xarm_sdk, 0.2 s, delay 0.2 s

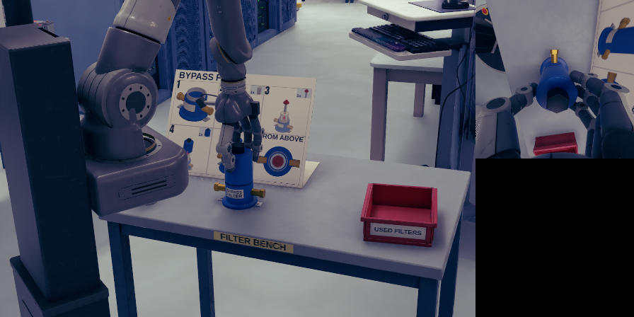R 438 205 127, 3 2 -100, 85 52 4, 65, tips 0 -42 175, 30 35 177, 0 46 178, -30 34 177. Base. Camera -388 -1175 768, 48 80 -37, 85 -52 -3
arm.set_servo_cartesian([437.9, 205.4, 126.6, 177.9, 0.3, 121.5])
arm.set_gripper_position(363)
arm.move_thumb(0.0, -42.1, 175.3)
arm.move_index(30.3, 35.3, 176.7)
arm.move_middle(0.0, 46.2, 178.1)
arm.move_ring(-30.3, 34.1, 177.1)
base.move(0.0, 0.0, 0.0)

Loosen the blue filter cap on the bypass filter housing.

arm.set_servo_cartesian([439.6, 205.8, 127.7, 178.2, -0.4, 172.7])
arm.set_gripper_position(282)
arm.move_thumb(0.0, -9.9, 165.5)
arm.move_index(30.3, 22.5, 173.9)
arm.move_middle(0.0, 20.5, 173.3)
arm.move_ring(-30.3, 22.8, 174.0)
base.move(0.1, 0.0, 0.0)
